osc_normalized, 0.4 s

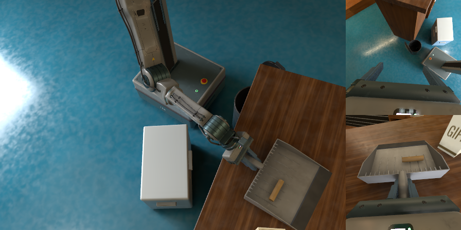R 814 -512 993, 76 3 -65, 4 -100 0, 22. L 442 386 1284, 34 -27 -90, -83 -54 -15, 110. Camera 891 -876 2113, -35 29 -89, 80 59 -13

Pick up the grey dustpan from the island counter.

[0.001, 0.005, 0.162, 0.006, -0.102, 0.000, 1.00, 0.000, 0.000, 0.000, 0.000, 0.000, 0.000, -1.00]
